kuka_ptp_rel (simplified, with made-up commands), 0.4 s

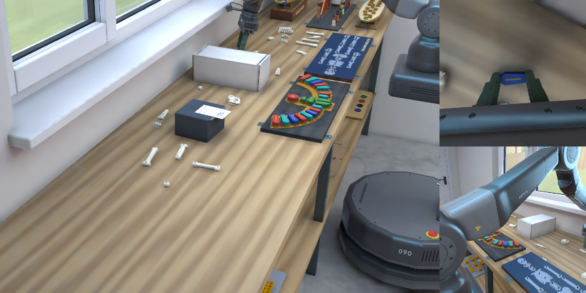R joints 0 69 46 7 55 -33, 789 -41 21, 18 11 -98, 49 -87 0, 39. Torso joints 427. Base. Camera 28 2262 833, 30 -83 -47, -93 -36 3

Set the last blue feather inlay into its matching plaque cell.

PTP_REL {A1 -2.31, A2 -8.45, A3 7.87, A4 -0.63, A5 1.03, A6 -0.48}
GRIP(30.8)
